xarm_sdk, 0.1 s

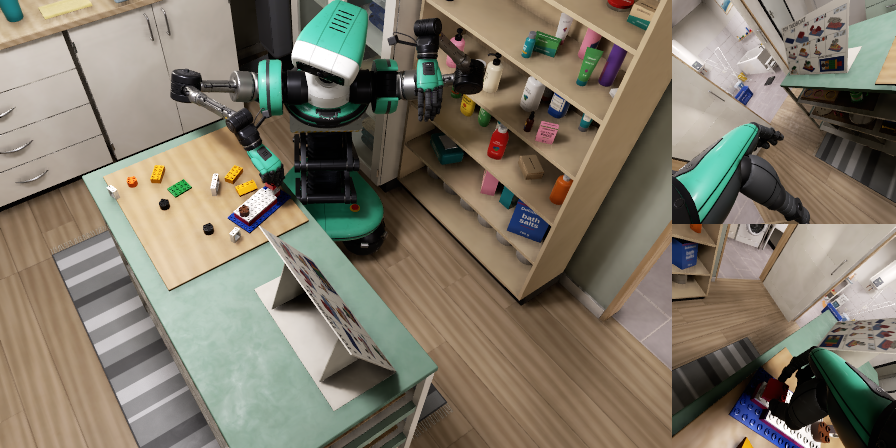R 537 -182 82, 3 -6 -100, 63 78 -2, 14, tips 18 26 124, 19 66 125, 6 45 63, -10 43 56, -22 42 51. L 423 277 276, 1 0 -100, -100 0 -1, 96, tips 15 12 123, 21 -106 124, 4 -106 125, -13 -107 122, -28 -104 102. Base. Camera 1791 -72 1412, -63 5 -78, 6 100 1
right.set_servo_cartesian([537.4, -181.7, 82.0, -178.7, 3.4, 141.0])
right.set_gripper_position(126)
right.move_thumb(18.1, 26.4, 124.0)
right.move_index(19.3, 66.4, 125.2)
right.move_middle(6.4, 44.8, 63.1)
right.move_ring(-10.4, 42.9, 55.7)
right.move_little(-21.9, 41.8, 50.8)
left.set_servo_cartesian([422.8, 277.4, 276.3, -179.6, 0.2, -89.9])
left.set_gripper_position(850)
left.move_thumb(15.1, 12.1, 123.0)
left.move_index(21.1, -105.7, 124.2)
left.move_middle(4.0, -106.2, 125.3)
left.move_ring(-12.5, -106.9, 121.5)
left.move_little(-28.1, -104.4, 102.2)
base.move(0.0, 0.0, 0.0)

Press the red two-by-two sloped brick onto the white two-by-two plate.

right.set_servo_cartesian([537.5, -182.5, 70.9, -178.7, 3.4, 141.0])
right.set_gripper_position(1)
right.move_thumb(21.2, 55.2, 113.1)
right.move_index(20.0, 36.4, 112.4)
right.move_middle(6.4, 44.6, 63.5)
right.move_ring(-10.2, 42.8, 55.7)
right.move_little(-21.5, 41.7, 50.9)
left.set_servo_cartesian([422.6, 277.2, 276.5, -179.6, 0.2, -89.9])
left.move_thumb(15.1, 12.0, 123.1)
